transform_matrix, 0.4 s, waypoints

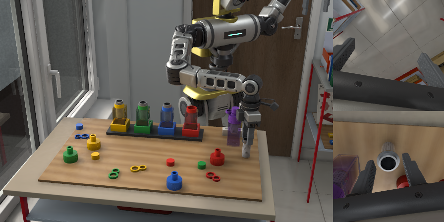R 531 -236 89, 0 0 -100, 93 -36 0, 47. L 277 294 455, 0 0 -100, 0 100 0, 110. Base. Camera 1627 -1169 847, -80 43 -42, 48 88 0
right matrix: 0.360 0.933 0.000 0.531 0.933 -0.360 -0.003 -0.236 -0.003 0.001 -1.000 0.089; gripper: 0.047
left matrix: -1.000 0.000 0.000 0.277 0.000 1.000 0.000 0.294 0.000 0.000 -1.000 0.455; gripper: 0.110
base: 0.000 0.000 0.000

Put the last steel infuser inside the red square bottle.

right gripper: 0.026
